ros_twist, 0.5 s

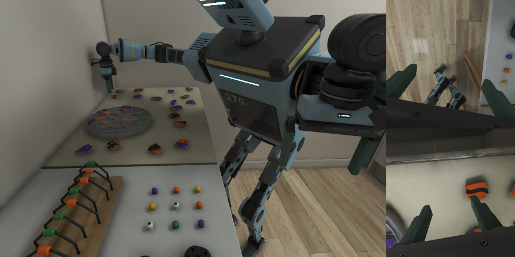R 379 -701 74, 0 1 -100, -49 -87 -1, 66. L 392 363 201, 0 0 -100, 61 -79 0, 110. Base. Camera 773 445 439, -58 -66 -48, -76 65 1

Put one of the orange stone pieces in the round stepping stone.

right_twist: {linear: {x: -0.151, y: -0.206, z: -0.027}, angular: {x: 0.00, y: 0.00, z: 0.15}}
right_gripper: {position: 0.066}
left_twist: {linear: {x: 0.000, y: 0.000, z: 0.000}, angular: {x: 0.00, y: 0.00, z: 0.00}}
left_gripper: {position: 0.110}
cmd_vel: {linear: {x: 0.000, y: 0.000}, angular: {z: 0.000}}
